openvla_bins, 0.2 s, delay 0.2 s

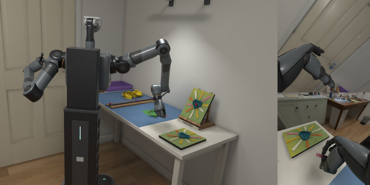R 189 181 1664, 41 88 25, -33 40 -85, 2, tips 17 32 108, 25 55 109, 6 45 63, -13 42 56. L -748 -258 1855, 41 -10 91, 88 28 -37, 96, tips 17 13 122, 29 -106 123, 6 -107 125, -18 -107 121. Camera 683, 8 -96 -27

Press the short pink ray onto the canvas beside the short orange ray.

143 144 99 134 151 168 0 128 128 128 128 128 128 128 128 128 128 128 128 128 128 128 128 128 128 255 128 128 128 128 128 128 128 128 128 128 128 128
